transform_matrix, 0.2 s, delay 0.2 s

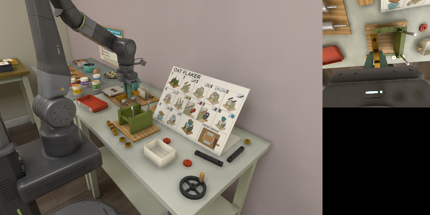R 387 -5 1025, 1 0 -100, 0 -100 0, 16. Base. Camera -84 -776 1431, 59 66 -47, 76 -66 2
matrix: 1.000 -0.001 0.007 0.387 -0.001 -1.000 -0.002 -0.005 0.007 0.002 -1.000 1.025; gripper: 0.016
base: 0.000 0.000 0.000

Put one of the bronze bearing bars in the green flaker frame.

matrix: 1.000 -0.001 0.007 0.387 -0.001 -1.000 -0.001 -0.004 0.007 0.001 -1.000 1.016; gripper: 0.000
